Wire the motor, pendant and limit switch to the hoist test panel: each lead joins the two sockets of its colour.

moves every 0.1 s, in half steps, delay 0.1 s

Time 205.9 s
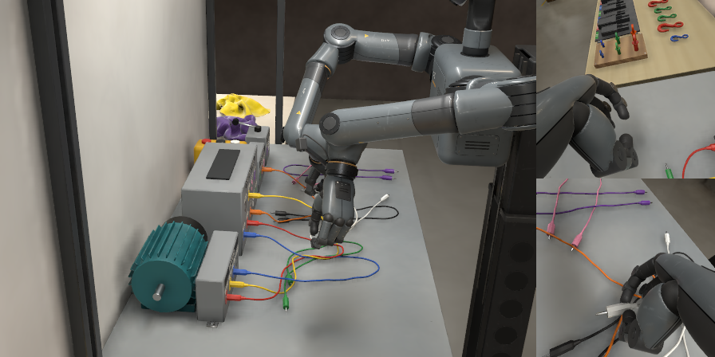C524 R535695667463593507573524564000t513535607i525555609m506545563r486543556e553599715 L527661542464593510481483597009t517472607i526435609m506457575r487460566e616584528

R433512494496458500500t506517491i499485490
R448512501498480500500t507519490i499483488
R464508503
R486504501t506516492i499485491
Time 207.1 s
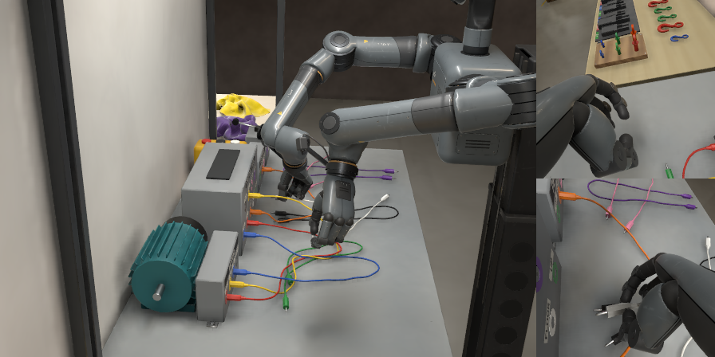C524 R515699665465594498563525573000t513535607i525555609m506545562r486543556e552604710 L527661542464593510481483597009t517472607i526435609m506457575r487460566e615583528

R474518502t505514493i499487492m500500501r500500501
R484514502
Rt505512494i499489493
hold
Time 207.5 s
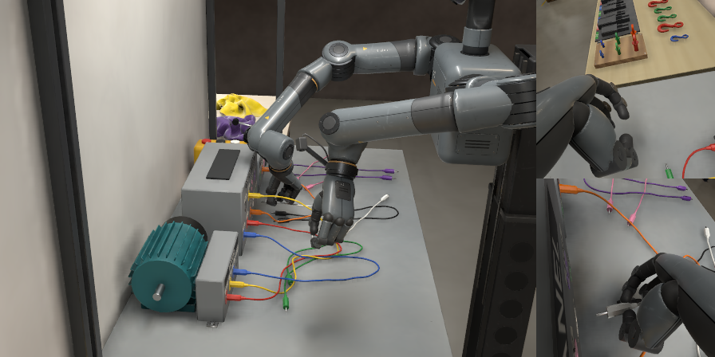C524 R509703666466594500569525568000t513535607i525555609m506545563r486543556e552610707 L527661542464593510481483597009t517472607i526435609m506457575r487460566e615583528

hold
hold
R494500503
R486502503500502500500
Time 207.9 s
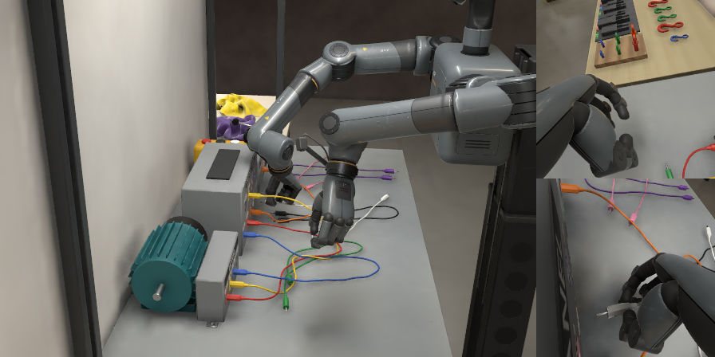C524 R509703666466594500569525568000t513535607i525555609m506545563r486543556e552610707 L527661542464593510481483597009t517472607i526435609m506457575r487460566e615583528

R480502502
R478502502
R482502502
R488500501
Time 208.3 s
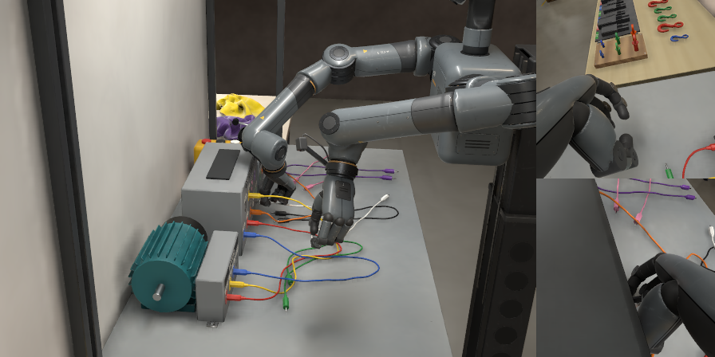C524 R504703666466594500569525568000t513535607i525555609m506545563r486543556e552611705 L527661542464593510481483597009t517472607i526435609m506457575r487460566e615583528

R490498501
R490498501t505513494i499488493
R490500501t506515493i499486491
Rt507517491i499484489
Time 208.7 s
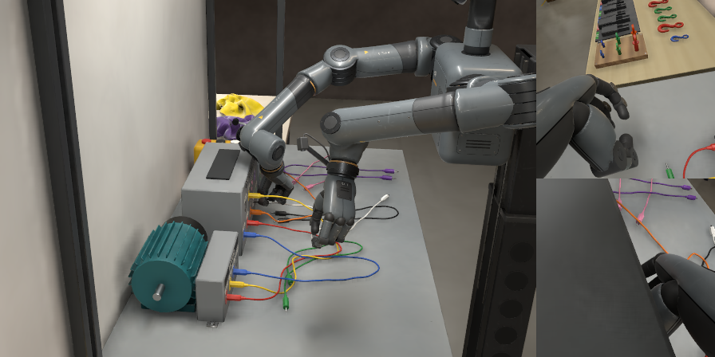C524 R503703666466594500569525568000t512536606i525555609m506545563r486543556e552612704 L528661542464593510481483597009t517472607i526435609m506457575r487460566e615583528

R494502503t508518490i499482487
Rt508520489i498480485
Rt510522487i498478483
Rt511522487i498478483
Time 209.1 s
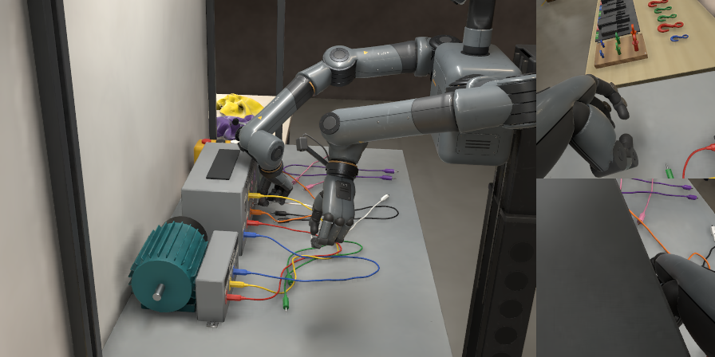C524 R503703666466594500569525568000t510538605i525554609m506545563r486543556e552612704 L527661542464593510481483597009t517472607i526435609m506457575r487460566e615583528

hold
Ri498478483
hold
hold
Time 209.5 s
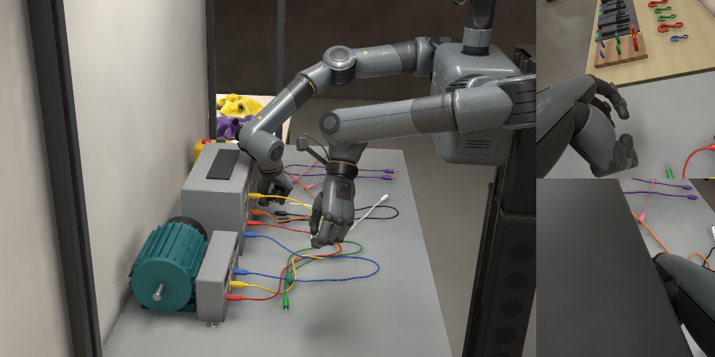C524 R502703666466594500569525568000t509538605i524553609m506545564r486543556e552612704 L527661542464593510481483597009t517472607i526435609m506457575r487460566e615583528

hold
Rt512523487i498478482
R498500500
R496500500500506500500
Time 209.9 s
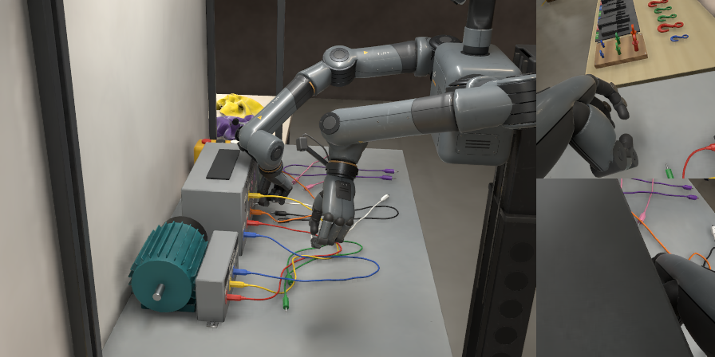C524 R502703666466594500569525568000t507539605i524552609m506545564r486543556e552612704 L527661542464593510481483597009t517472607i526435609m506457575r487460566e615583528

R492500499500512500500t513519491i499481486m500500499r500500499
R490500499500516500500t513514494i499485489m500500498r500500498
R488498499500518500500t513509497i499489492
R484498500500516500500t514511496i499486491m500500499r500500499
